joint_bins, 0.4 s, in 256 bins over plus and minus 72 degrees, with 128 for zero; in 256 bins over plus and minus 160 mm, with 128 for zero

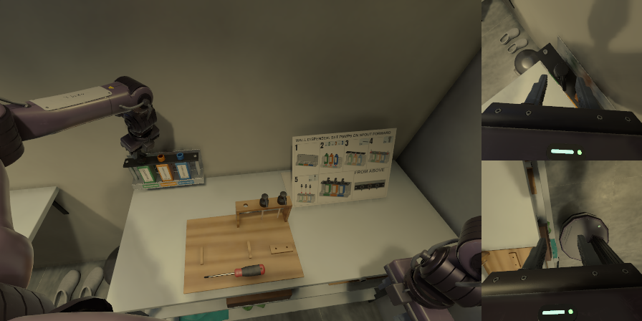R joints 94 72 -114 131 -74 -15 35, 326 -278 230, 2 -4 -100, -92 -38 0, 50. L joints 93 56 -111 71 -71 -20 -4, 567 516 264, 16 44 -88, 94 -34 0, 46. Torso joints 919. Base. Head 16 47. Camera 133 22 810, 65 19 -73, 28 -96 0

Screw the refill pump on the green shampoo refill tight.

128 128 128 128 128 128 128 116 117 115 128 102 131 134 136 63 128 128 128 128 128 128
